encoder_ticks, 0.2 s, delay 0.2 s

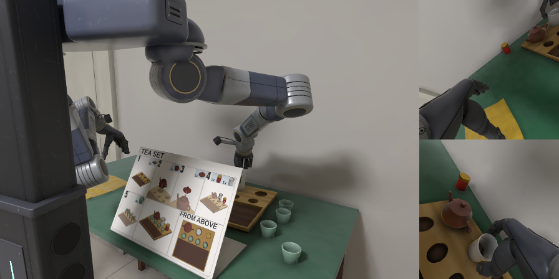R joints 43 79 -117 76 60 -28 38, 589 -199 74, 0 0 -100, 95 31 0, 66, tips 15 6 124, 24 87 125, 6 87 125, -10 41 60, -22 41 54. L joints -34 20 69 117 9 -98 -45, 422 289 156, 0 0 -100, -98 17 0, 96, tips 15 12 123, 21 -106 124, 4 -106 125, -13 -107 122, -28 -104 102. Torso joints 632. Base. Camera -430 -507 470, 90 39 -22, 40 -92 0
2534,2951,713,2915,2733,1731,2481,66,15,6,124,24,87,125,6,87,125,-10,41,60,-22,41,54,1666,2270,2835,3381,2149,929,1533,96,15,12,123,21,-106,124,4,-106,125,-13,-107,122,-28,-104,102,632,0,0,2048

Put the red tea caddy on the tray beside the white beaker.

2510,3010,754,2955,2750,1681,2515,65,15,6,124,24,87,125,6,87,125,-10,40,65,-22,40,58,1664,2268,2836,3379,2150,932,1533,96,15,12,123,21,-106,124,4,-106,125,-13,-107,122,-28,-104,102,633,0,0,2048
